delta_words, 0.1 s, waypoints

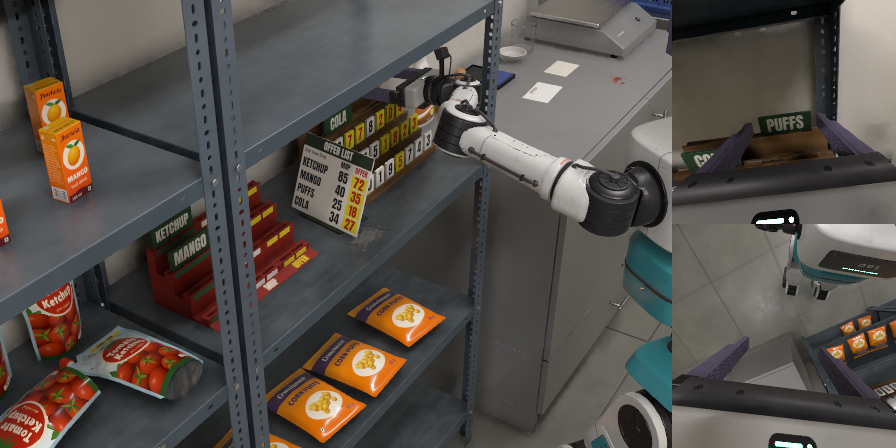R 713 694 1754, 0 100 0, -93 0 -37, 128. L 51 855 1987, -82 9 57, 57 -1 82, 116. Base. Camera 1040, -1 53 85, 100 3 0

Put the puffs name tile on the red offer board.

R right 1 tipaway 0 L left 20 away 15 cw 1 B500500500
